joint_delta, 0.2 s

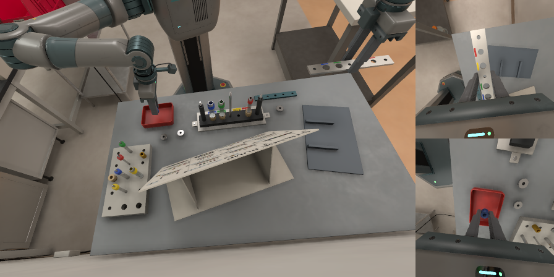R joints 110 49 -107 127 -81 92 0, 469 -277 61, -5 -18 -98, 97 -26 0, 22. L joints 110 44 -92 77 101 -105 -70, 671 359 207, -1 0 -100, 97 -25 -1, 36. Torso joints 574. Camera 992 -161 659, -47 6 -88, 32 94 -10

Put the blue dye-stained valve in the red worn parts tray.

R479500485504472482506478 L501500500500500499500464
